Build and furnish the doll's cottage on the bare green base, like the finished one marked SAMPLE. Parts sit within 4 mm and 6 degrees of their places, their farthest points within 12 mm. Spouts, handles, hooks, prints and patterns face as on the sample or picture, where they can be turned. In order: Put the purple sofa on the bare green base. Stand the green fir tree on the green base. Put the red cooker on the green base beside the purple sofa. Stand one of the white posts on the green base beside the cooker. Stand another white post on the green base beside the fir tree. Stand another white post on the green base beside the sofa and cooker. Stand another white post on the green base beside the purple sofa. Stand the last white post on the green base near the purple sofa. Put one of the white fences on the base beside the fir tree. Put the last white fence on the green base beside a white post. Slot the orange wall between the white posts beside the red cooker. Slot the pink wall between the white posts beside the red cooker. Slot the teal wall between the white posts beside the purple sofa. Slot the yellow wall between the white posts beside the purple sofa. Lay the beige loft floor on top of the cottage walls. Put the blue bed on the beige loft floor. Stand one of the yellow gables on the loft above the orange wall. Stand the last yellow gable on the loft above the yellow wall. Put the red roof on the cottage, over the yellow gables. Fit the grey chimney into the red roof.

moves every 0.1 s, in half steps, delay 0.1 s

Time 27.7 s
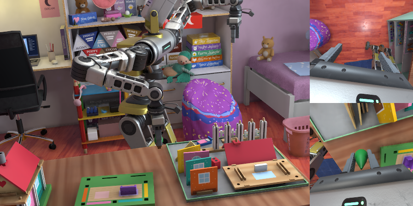C522 R492681587501600500513500401035e427601594 L602622775500600500465500406110e542573814

R400506455500502500500e446478562
R400506455498502501500e452480561
R400506455498502501500
R402506454500502500500
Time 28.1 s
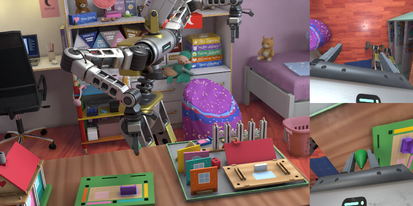C522 R470682577500600500511500401035e414595608 L602622775500600500465500406110e542573814

R402506454500502500500
R400506455e482500531
R400504455501502502500e482510527
R403504456
